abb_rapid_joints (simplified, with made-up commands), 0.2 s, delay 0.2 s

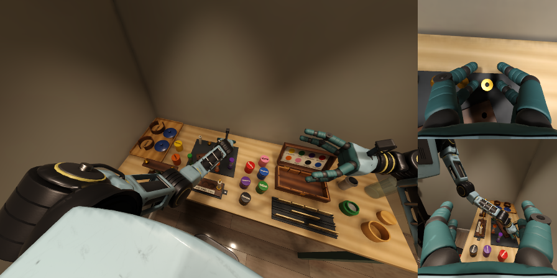R joints 33 38 -23 89 129 -89 8, 446 -114 410, -26 96 -12, 95 28 15, 112, tips 19 -66 131, 19 66 131, -19 66 131, -19 -66 131. L joints 25 -4 -11 51 -29 -39 133, 645 193 48, 67 18 -72, 26 -97 0, 32, tips 19 24 131, 19 -24 131, -19 -24 131, -19 24 131. Torso joints 913. Base. Camera 122 35 748, 56 30 -78, 47 -88 0
T_ROB_R: MoveAbsJ [32.7,38.2,-22.8,89.4,128.5,-89.2,8.5], v10, fine, tool0;
T_ROB_R: g_MoveTo 111.7;
T_ROB_R: Set_thumb [18.6,-65.8,131.2];
T_ROB_R: Set_index [18.6,65.7,131.2];
T_ROB_R: Set_middle [-18.6,65.7,131.2];
T_ROB_R: Set_ring [-18.6,-65.7,131.2];
T_ROB_L: MoveAbsJ [25.2,-4.3,-10.6,50.8,-28.7,-38.9,132.9], v10, fine, tool0;
T_ROB_L: g_MoveTo 31.7;
T_ROB_L: Set_thumb [18.6,23.9,131.0];
T_ROB_L: Set_index [18.6,-24.0,131.0];
T_ROB_L: Set_middle [-18.6,-24.0,131.1];
T_ROB_L: Set_ring [-18.6,23.9,130.9];
Set_torso [913.1];
Set_base [0.0,0.0,0.0];

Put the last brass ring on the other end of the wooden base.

T_ROB_L: MoveAbsJ [26.6,-4.6,-10.4,46.2,-30.6,-36.2,135.4], v100, fine, tool0;
T_ROB_L: g_MoveTo 31.9;
T_ROB_L: Set_thumb [18.6,24.1,131.5];
T_ROB_L: Set_index [18.6,-24.1,130.9];
